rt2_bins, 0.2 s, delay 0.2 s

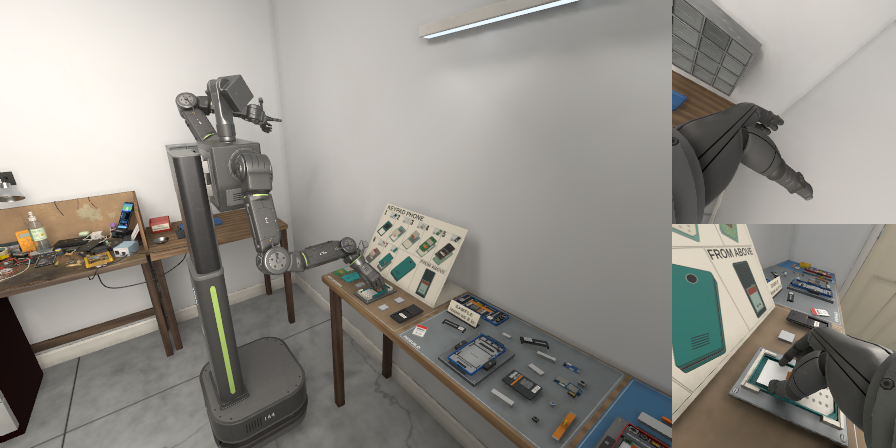R 443 -415 787, 47 -1 -89, -2 -100 0, 13, tips 13 22 104, 13 58 106, 5 37 57, -8 34 50, -18 34 45. L 420 445 1371, 96 17 -22, 23 -92 31, 81, tips 13 10 103, 18 -89 104, 3 -90 105, -11 -90 102, -24 -88 86. Base. Camera -243 -1222 1439, 49 80 -35, 84 -53 -3

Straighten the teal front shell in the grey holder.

0 128 128 127 128 128 128 255 128 128 128 128 128 128 128 128 128 128 128 128 128 128 128 128 128 128 128 128 128 0 128 128 128 128 128 128 128 128 128 128 128 128 128 128 128 128 128 128
